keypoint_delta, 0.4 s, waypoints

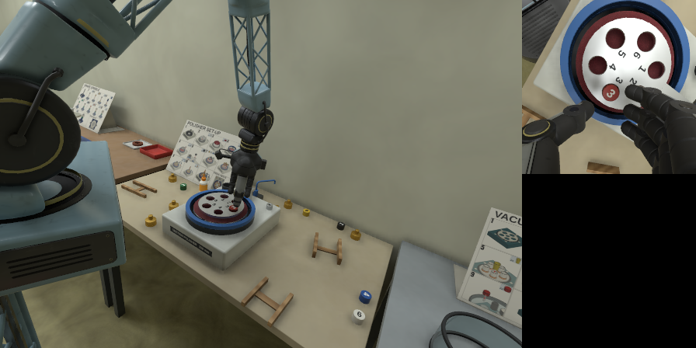R -21 440 778, -9 99 6, 3 -6 100, 41, tips 0 -34 176, 30 31 178, 0 31 178, -30 30 178. Base. Camera 630, 5 41 91, 99 -13 0

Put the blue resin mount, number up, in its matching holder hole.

R500500500498504441502497557t500462505i500555498m500538505r500557499
